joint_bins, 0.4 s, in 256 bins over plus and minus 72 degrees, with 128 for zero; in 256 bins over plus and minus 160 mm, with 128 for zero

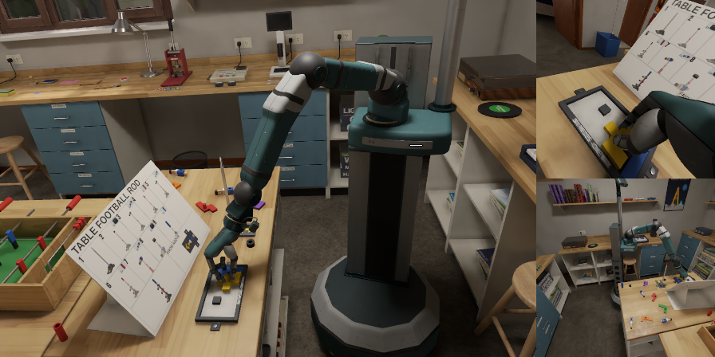R joints 33 62 84 -2 30, 631 -341 835, 20 23 -95, 54 -84 -8, 2, tips 16 33 124, 16 57 125, 7 44 69. Torso joints 703. Base. Camera 1312 106 1608, -79 -34 -51, -34 93 -9

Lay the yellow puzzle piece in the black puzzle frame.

128 128 135 113 126 0 128 128 128 128 128 128 128 128 128 128 128 128 128
